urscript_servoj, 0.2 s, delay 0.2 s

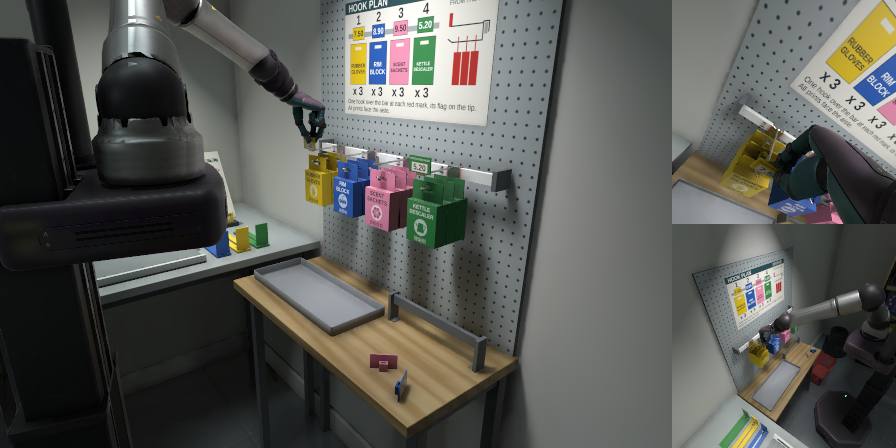R joints -89 52 -47 80 2 29 54, 459 510 455, 13 3 -99, 97 18 14, 0, tips 15 38 124, 24 51 126, 6 52 125, -10 43 56, -22 41 51. Torso joints 913. Base. Camera 84 -668 606, 34 89 -31, 93 -35 0
servoj([-1.5507, 0.9151, -0.8270, 1.3879, 0.0297, 0.5000, 0.9362])
rq_move(255)
set_thumb([0.015, 0.038, 0.124])
set_index([0.024, 0.051, 0.126])
set_middle([0.006, 0.052, 0.125])
set_ring([-0.010, 0.043, 0.056])
set_little([-0.022, 0.041, 0.051])
set_torso([0.913])
set_base([0.000, 0.000, 0.0000])

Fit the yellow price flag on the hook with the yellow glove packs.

servoj([-1.5505, 0.9161, -0.8268, 1.3881, 0.0298, 0.4996, 0.9365])
rq_move(203)
set_thumb([0.015, 0.030, 0.124])
set_index([0.025, 0.067, 0.126])
set_middle([0.006, 0.063, 0.125])
set_ring([-0.010, 0.039, 0.059])
set_little([-0.021, 0.038, 0.054])
set_base([0.000, 0.000, -0.0001])
